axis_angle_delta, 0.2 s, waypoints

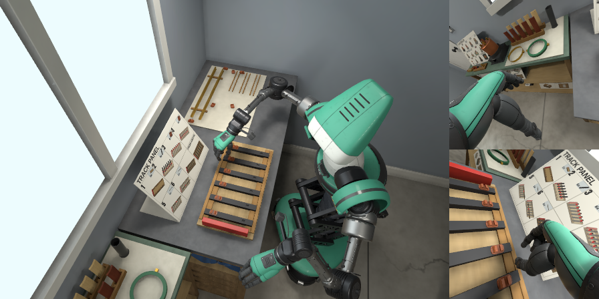R 558 -168 899, 3 8 -100, 90 42 7, 12, tips 15 28 124, 15 66 125, 6 43 74, -10 40 66, -21 39 60. L 515 386 1026, 1 -1 -100, -99 -17 -1, 96, tips 15 12 123, 21 -106 124, 4 -106 125, -13 -107 122, -28 -104 102. Base. Camera 662 646 2046, -8 -60 -80, -99 14 0

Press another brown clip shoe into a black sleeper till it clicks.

right position: -2.3 -7.2 0.0; rotation: 0.08 0.03 -1.00 12.0; thumb: 0.0 0.0 0.0; index: 0.0 -0.1 0.1; middle: 0.0 0.0 0.0; ring: 0.0 0.0 0.0; little: 0.0 0.0 -0.1
left position: 0.0 0.0 0.0; rotation: 0.90 -0.34 0.27 0.1
base: 0.0 0.0 0.0
